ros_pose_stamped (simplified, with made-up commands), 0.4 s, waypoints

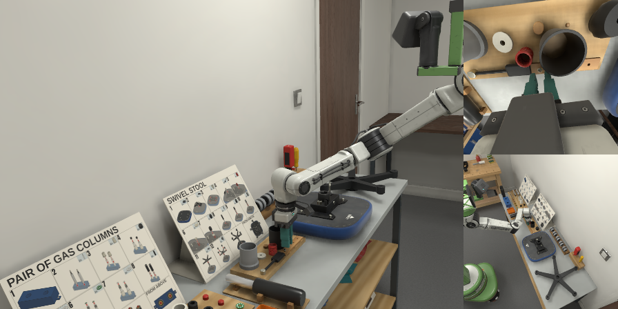R 853 225 59, 0 0 -100, 10 -100 0, 17. Base. Camera 266 1416 729, 54 -81 -25, -84 -54 -6
pose: {position: {x: 0.8532, y: 0.2254, z: 0.0586}, orientation: {x: -0.999, y: -0.049, z: 0.001, w: 0.002}}
gripper: {position: 0.0168}
base: {forward: 0.0000, left: 0.0000, turn_left: 0.000}

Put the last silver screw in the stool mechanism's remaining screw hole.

pose: {position: {x: 0.8542, y: 0.2251, z: 0.0377}, orientation: {x: -0.999, y: -0.049, z: 0.001, w: 0.002}}
base: {forward: 0.0000, left: 0.0001, turn_left: 0.000}
